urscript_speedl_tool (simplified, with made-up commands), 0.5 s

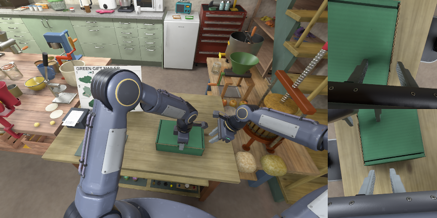R 237 619 390, -38 92 10, 20 -2 98, 30. L 89 648 383, 0 100 0, -13 0 -99, 60. Base. Head 11 47. Camera 741, 0 73 69, 100 0 0

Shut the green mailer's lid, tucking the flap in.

right: speedl(in_tool([-0.018, 0.004, -0.046, 0.09, 0.05, 0.34]), a=5)
right: rq_move(184)
left: speedl(in_tool([0.000, -0.001, 0.008, 0.00, 0.00, 0.00]), a=5)
left: rq_move(116)
set_base([0.000, 0.000, 0.000])
set_head([0.00, 0.00])
